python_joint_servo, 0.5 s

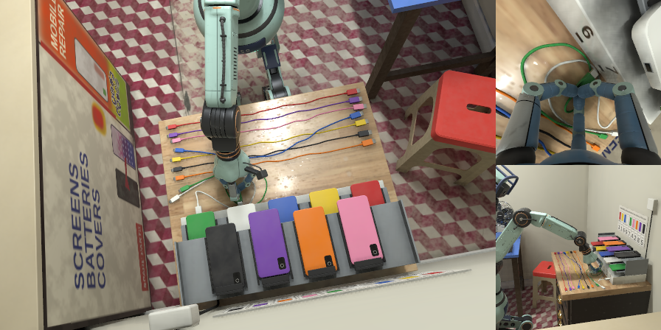R joints 12 17 87 10 38 52, 624 -106 14, 43 -2 -90, 32 -93 18, 1, tips 0 -9 132, 7 3 130, -6 5 133. Torso joints 60. Base. Camera 867 -41 1054, -28 -2 -96, 17 98 -7
arm.servo_j([0.205, 0.297, 1.515, 0.172, 0.658, 0.904])
arm.gripper.move(0.001)
arm.move_thumb(0.000, -0.009, 0.132)
arm.move_index(0.007, 0.003, 0.130)
arm.move_middle(-0.006, 0.005, 0.133)
torso.move(0.060)
base.move(0.000, 0.000, 0.000)

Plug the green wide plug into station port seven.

arm.servo_j([0.203, 0.319, 1.482, 0.162, 0.664, 0.950])
arm.gripper.move(0.000)
arm.move_thumb(0.000, -0.005, 0.129)
arm.move_index(0.004, 0.002, 0.128)
arm.move_middle(0.000, 0.000, 0.127)
